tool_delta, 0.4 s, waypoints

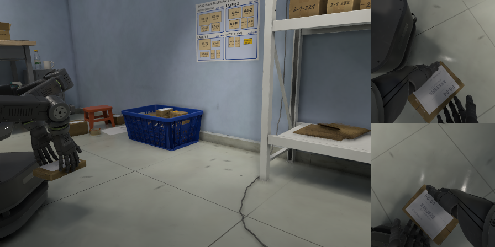R -456 314 942, -61 61 51, 62 76 -17, 23, tips 58 74 73, 27 106 94, 5 113 99, -17 106 95, -38 90 82. L -474 315 953, 74 62 -28, 46 -76 -46, 23, tips 58 -74 73, 26 -106 94, 5 -113 99, -17 -107 95, -38 -90 83. Base. Camera 673, -1 22 97, 100 3 0

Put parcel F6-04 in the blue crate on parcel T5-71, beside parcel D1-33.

R500498504502500500485t500500500i499496503m499496503r502492504l500500500 L501503503498500500485t500501500i499507504m500505504r501507504l500500499 B523532517
